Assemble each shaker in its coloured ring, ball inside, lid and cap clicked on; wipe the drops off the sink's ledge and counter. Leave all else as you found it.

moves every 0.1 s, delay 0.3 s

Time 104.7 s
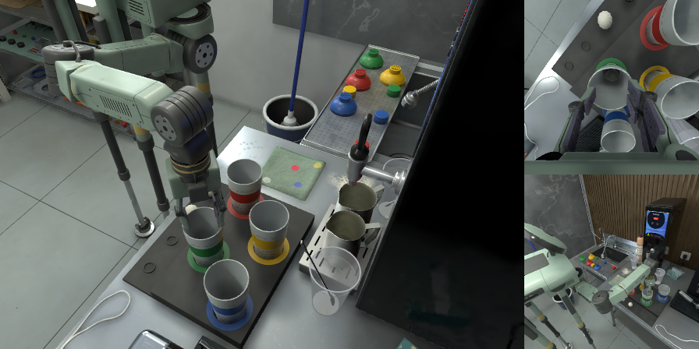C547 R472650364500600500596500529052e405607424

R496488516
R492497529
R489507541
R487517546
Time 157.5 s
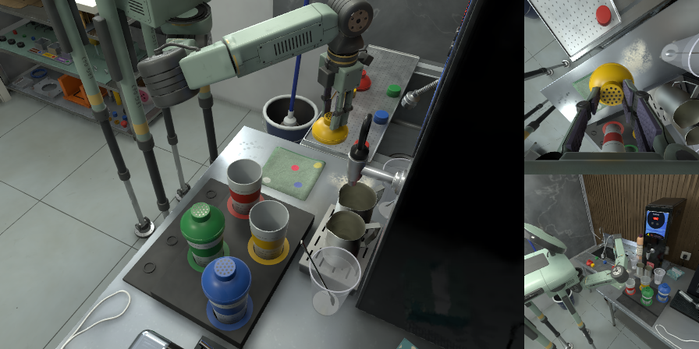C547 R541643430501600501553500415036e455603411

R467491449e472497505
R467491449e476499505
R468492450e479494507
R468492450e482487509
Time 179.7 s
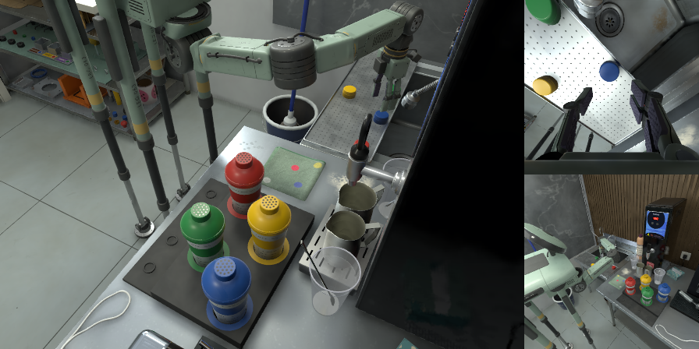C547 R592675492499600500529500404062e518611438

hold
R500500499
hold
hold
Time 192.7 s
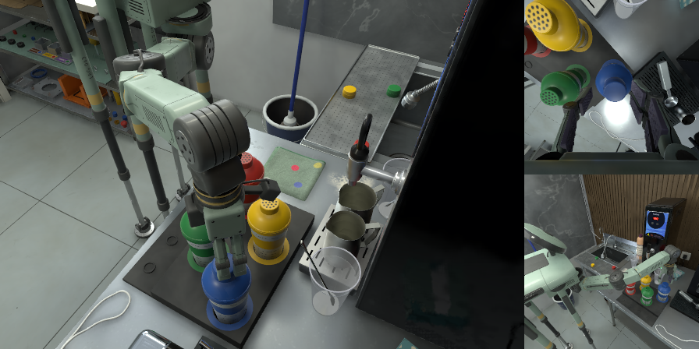C547 R487634337500600500527500404062e444603411

R527511555501508500500
R527511555501508499500
R527511556501508499500
R527510555502508499500
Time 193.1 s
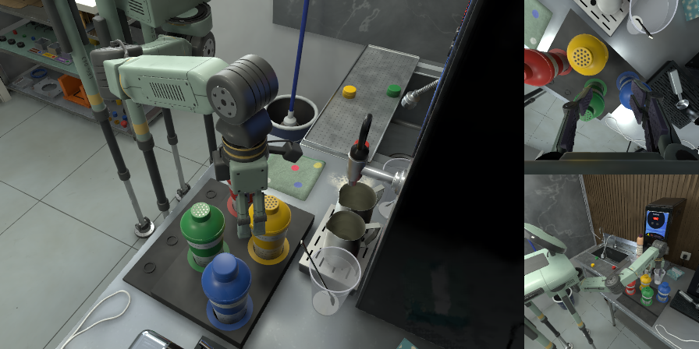C547 R496632356500600499518499402062e433601414

R528510555502508500500
R528511556502508500500
R527511555501508499500
R527511555501508499500
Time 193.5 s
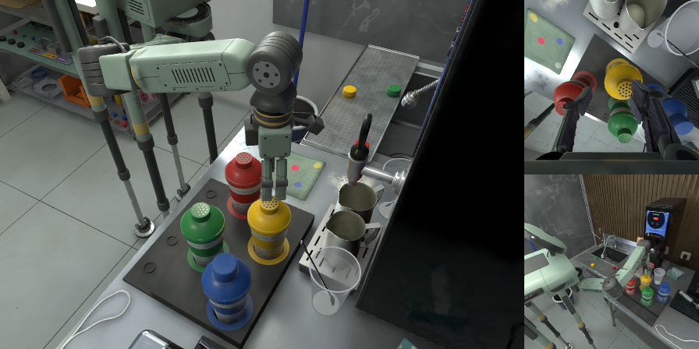C547 R507636379500600498507498400062e428601415

R528510555501508499500
R529511555501508500500
R529511554501508500500e528505492
R530511553501508499500e532507491
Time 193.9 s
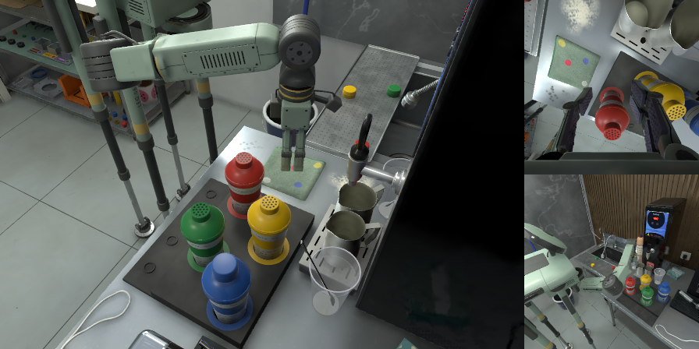C547 R518641402500600499495499400062e430599415

R531511552501507499500e537505493
R532510552501507500500e543507493
R534510551501508500500e546505497
R535510549501508499500e550506500
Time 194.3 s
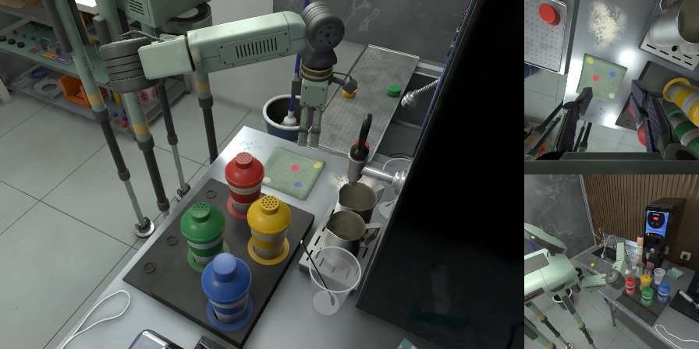C547 R530645425500600499484499401062e441598413

R535510548500508499500e552509502
R536511548500508499500
R538511548501508500500
R539510546501507500500e555505516
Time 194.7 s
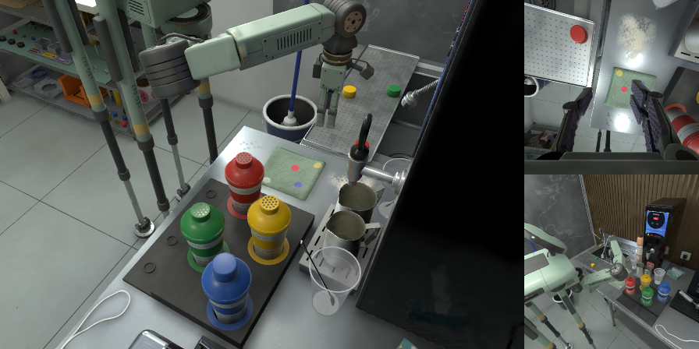C547 R543650446500600499473499404062e460600412

R539510546500507499500e556514517
R541511547500508499500e555510523
R541510546500508499500e550503528
R540509546500508499500e547502532
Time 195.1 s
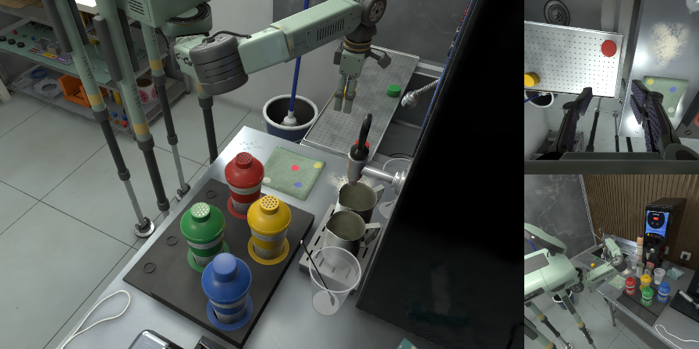C547 R559654466499600500462499407062e483601418

R540510546500508499500
R540511544500508499500
R540510545500508499500
R541510546500508498500
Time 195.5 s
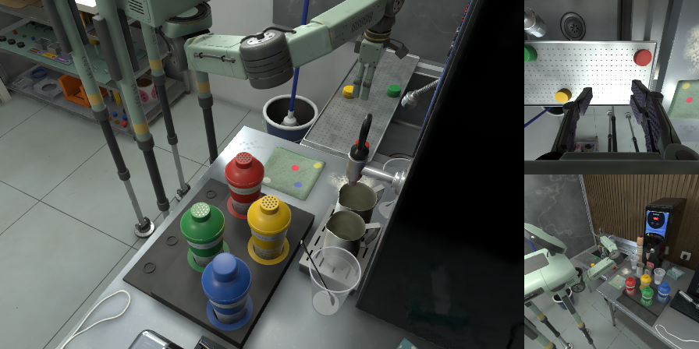C547 R575658486499600500452499412062e506604430

R541510545500507498500
R540510544500507499500
R538513541501507499500
R534516537501507498500
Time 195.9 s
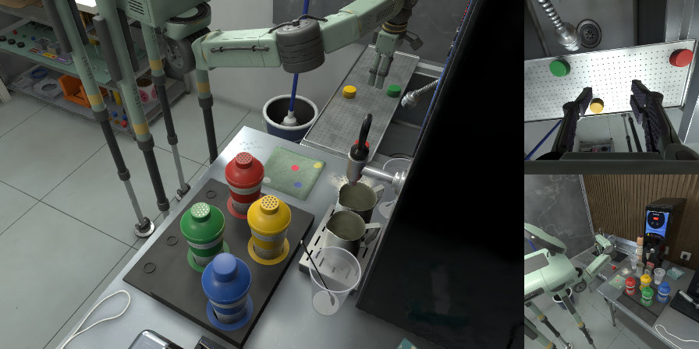C547 R592663506499600499442499419062e524606448

R527523528500505498500
R519528519500503498500
R511526509500502499500
R505518502
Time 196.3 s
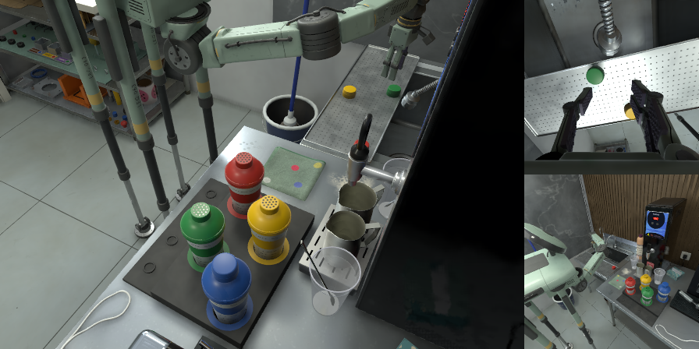C547 R607668524499600500434499425062e536612469

R501510499
hold
hold
hold
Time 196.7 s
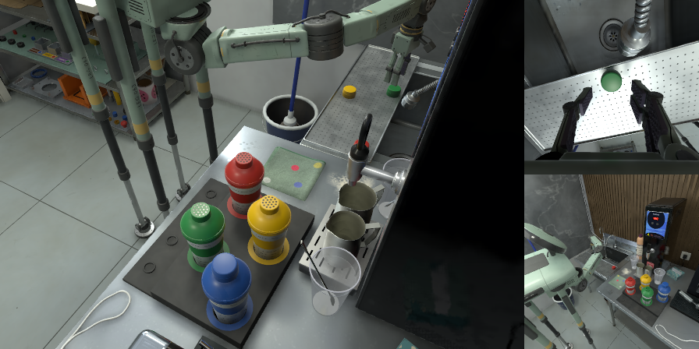C547 R612678529499600500431499427062e539618477

hold
R502509498
R503519497
R503524498
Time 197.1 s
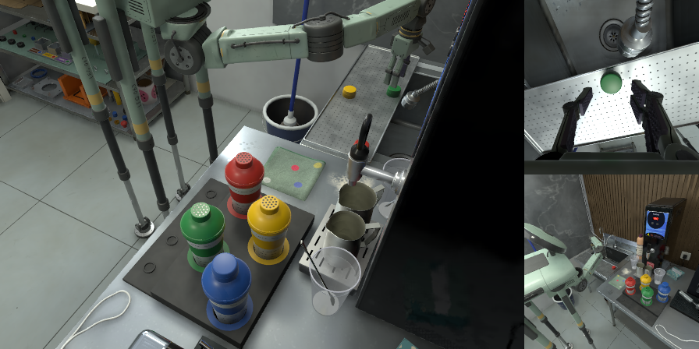C547 R612679529500600500431500427062e539618476

R501521499
R500515500
R500509500
R500504500
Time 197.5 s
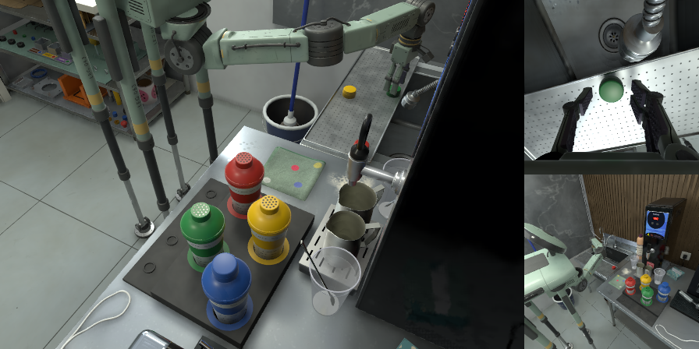C547 R613687528500600500431500427062e540621476

R500501500
R500500500500500500460
R500500500500500500460
R500500500500500500460
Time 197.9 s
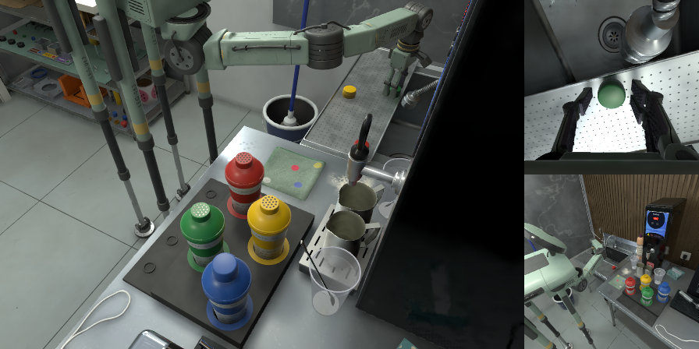C547 R613690528500600500431500427062e540623476

R500500500500500500460
R500500500500500500460
R500500500500500500490
R500500500500500500490
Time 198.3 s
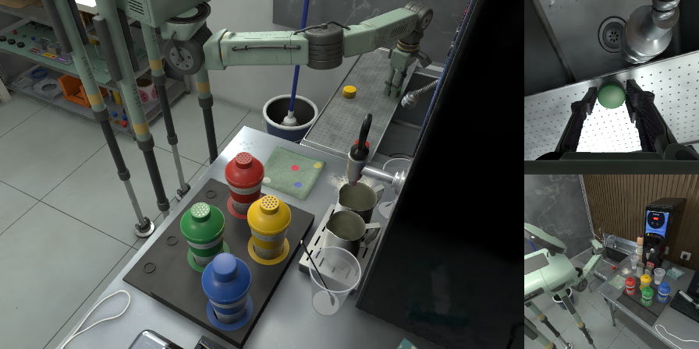C547 R613690528500600500431500427044e540623476

R500500500500500500490
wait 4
R500491500
R497482498
R488472493
R478470486
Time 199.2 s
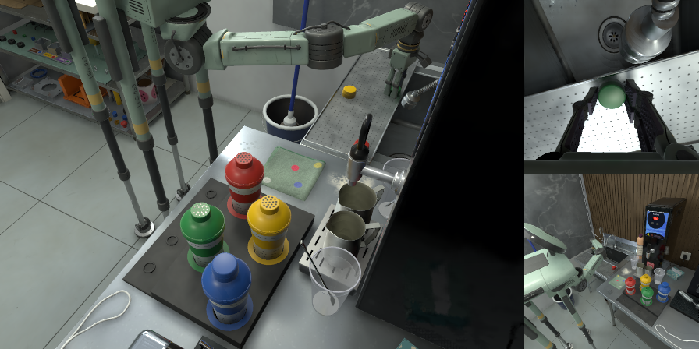C547 R613690528500600500431500427043e540623476

R466471478
R455477473
R449482469
R448483468
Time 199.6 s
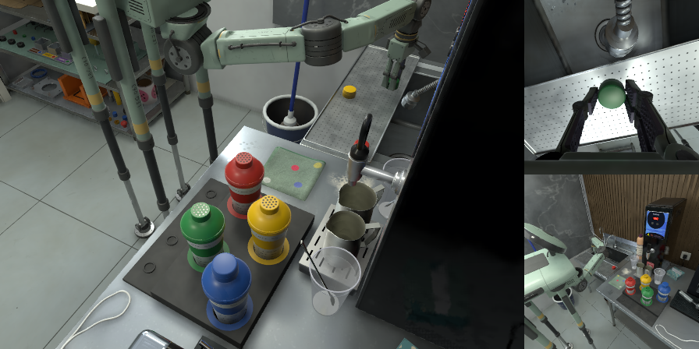C547 R607679524501600500431500427043e537617470

R448483469
R448483469e462487458
R448483468e461495459
R449483468e462506460
